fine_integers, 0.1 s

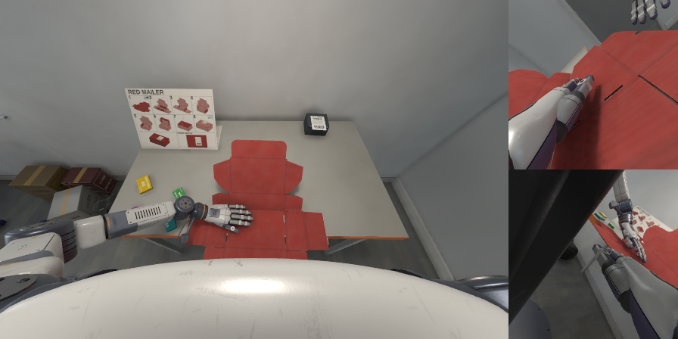R 56 -63 734, 22 26 -94, 61 72 34, 29, tips 55 104 74, 27 144 97, 4 153 102, -18 145 98, -40 122 87. L 343 102 749, 6 -33 -94, 7 94 -32, 30, tips 56 -104 75, 27 -144 96, 4 -153 102, -18 -145 98, -40 -123 85. Base. Head 0 56. Camera 121 0 1496, 56 0 -83, 0 -100 0
5577,-6296,73443,10219,28064,4942,2928,5540,10416,7421,2664,14354,9695,416,15335,10196,-1754,14522,9760,-3982,12200,8656,34301,10175,74866,935,30242,-5100,2973,5564,-10386,7455,2650,-14385,9638,414,-15331,10201,-1782,-14455,9771,-4002,-12285,8501,0,0,0,-5,9760

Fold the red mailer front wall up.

6573,-6594,71543,10101,28120,4952,2913,5536,10423,7414,2593,14291,9756,419,15279,10258,-1756,14525,9773,-3963,12364,8381,33806,9776,73466,803,30232,-5095,2982,5566,-10420,7472,2675,-14348,9683,415,-15304,10238,-1767,-14432,9806,-4007,-12283,8504,0,6,-1,-20,9759
